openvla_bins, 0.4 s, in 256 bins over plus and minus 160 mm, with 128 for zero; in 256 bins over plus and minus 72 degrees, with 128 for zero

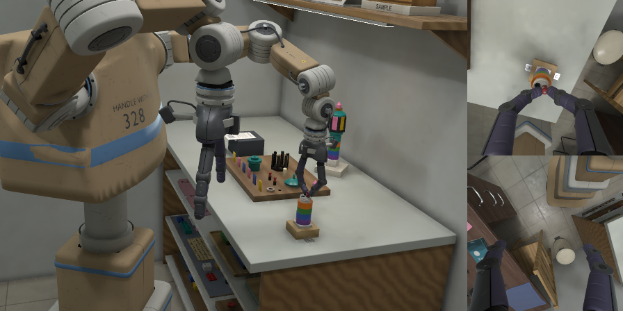R -36 58 866, -5 94 34, 20 -32 93, 126, tips 0 -74 146, 0 74 147. L 206 96 1451, -6 94 33, 62 29 -72, 5, tips 0 10 145, 0 -11 146. Base. Camera 701, 5 -94 -34

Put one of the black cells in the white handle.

128 128 128 128 128 128 255 128 128 128 128 128 128 128 130 129 128 128 128 7 128 136 132 128 116 133 128 128 128
